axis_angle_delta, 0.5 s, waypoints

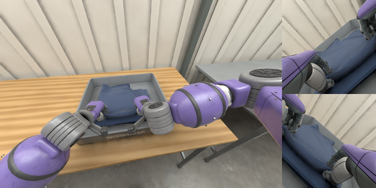R 469 -50 862, 25 0 -97, 95 19 25, 1, tips 21 43 123, 22 61 126, 4 57 125, -12 52 122. L 469 125 862, 25 0 -97, -96 11 -25, 3, tips 16 -39 123, 24 -57 126, 4 -57 125, -12 -53 122. Base. Head -9 43. Camera 187 -13 1248, 72 -11 -68, -15 -99 0

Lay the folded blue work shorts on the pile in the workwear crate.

right position: -0.2 0.0 0.1; rotation: 0.02 1.00 0.00 1.9; gripper: 0.0; thumb: -0.2 2.5 -1.3; index: -0.2 -2.3 -0.9; middle: 0.1 -0.8 -0.4; ring: 0.0 0.0 0.0
left position: -0.2 0.0 0.3; rotation: 0.14 0.99 -0.01 2.0; gripper: 0.0; thumb: 0.3 -2.9 -1.4; index: -0.4 1.8 -0.8; middle: 0.0 0.9 -0.4; ring: 0.0 0.1 0.0
base: 0.0 0.0 0.0
head: -0.2 0.0
